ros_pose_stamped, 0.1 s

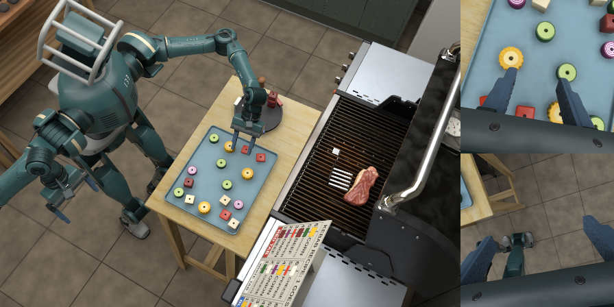R 303 -361 285, 29 -1 -96, 0 -100 1, 110. L 544 147 106, 10 -56 -82, -98 -18 1, 51. Base. Camera 943 -515 1453, -27 40 -87, 83 56 0
right_pose: {position: {x: 0.3035, y: -0.3614, z: 0.2847}, orientation: {x: 0.989, y: 0.002, z: 0.149, w: 0.004}}
right_gripper: {position: 0.1100}
left_pose: {position: {x: 0.5444, y: 0.1469, z: 0.1065}, orientation: {x: 0.733, y: -0.611, z: 0.228, w: 0.194}}
left_gripper: {position: 0.0510}
base: {forward: 0.0000, left: 0.0000, turn_left: 0.000}

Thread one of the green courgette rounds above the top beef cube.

left_pose: {position: {x: 0.5188, y: 0.1147, z: 0.0785}, orientation: {x: 0.732, y: -0.611, z: 0.229, w: 0.195}}
